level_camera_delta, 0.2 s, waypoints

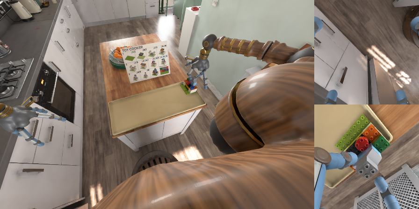R 317 623 659, -1 100 0, 93 1 38, 54, tips 0 -37 179, 143 0 160, 0 37 179, -142 0 161. L -683 603 216, 0 100 0, 91 0 42, 195, tips 0 110 179, 110 0 179, 0 -110 179, -110 0 179. Camera 766, 0 85 52, 100 0 0

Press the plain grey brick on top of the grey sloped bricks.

R498490491500500500506t500498500i503500498m500502500r496500497 L500500500
